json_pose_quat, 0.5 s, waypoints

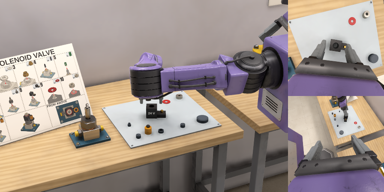R 304 28 1173, 19 72 -67, 98 -13 14, 94. L 509 390 922, 43 -16 -89, -34 -94 0, 63. Base. Camera -1035 912 1782, 85 -27 -46, -31 -95 -2
{"right": {"position": [0.304, 0.028, 1.173], "rotation": [0.217, -0.669, -0.623, -0.342], "gripper": 0.094}, "left": {"position": [0.509, 0.390, 0.922], "rotation": [0.042, 0.957, -0.170, 0.231], "gripper": 0.063}, "base": [0.000, 0.000, 0.000]}

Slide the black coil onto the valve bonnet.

{"left": {"position": [0.509, 0.390, 0.892]}}
